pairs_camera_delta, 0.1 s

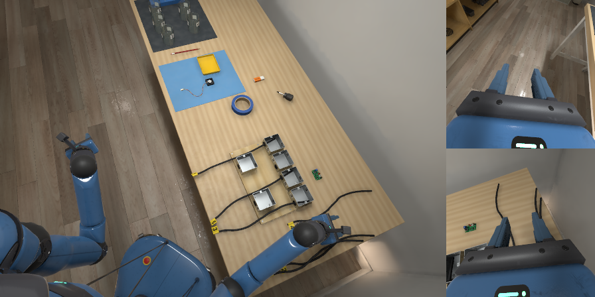R 427 289 900, 75 9 65, 22 90 -38, 47. L -560 -31 951, -49 -40 77, 83 -49 28, 48. Base. Camera 1048, 6 -41 -91

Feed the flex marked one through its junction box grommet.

R: position x=+27 y=+31 z=-9 rotation rx=-0.4 ry=+1.5 rz=+1.0 | L: position x=+0 y=+0 z=+0 | base forward=+0 left=+0 turn_left=+0.0
